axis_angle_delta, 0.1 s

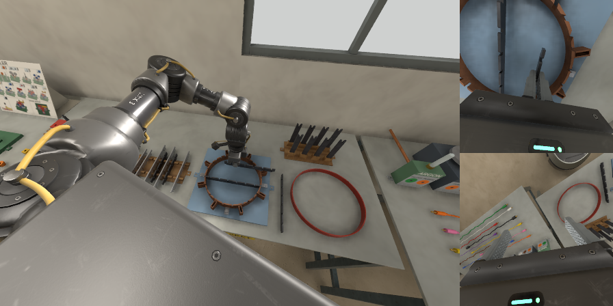R 418 -476 460, 0 0 -100, 0 100 0, 110. L 481 218 69, 0 0 -100, 95 33 0, 5. Base. Head 30 53. Camera 115 37 692, 52 30 -80, 50 -87 0

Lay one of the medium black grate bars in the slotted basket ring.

right position: 0.0 0.0 0.0
left position: -0.5 1.6 0.3; rotation: -0.93 -0.36 0.02 0.2; gripper: 0.0
base: 0.0 0.0 0.0
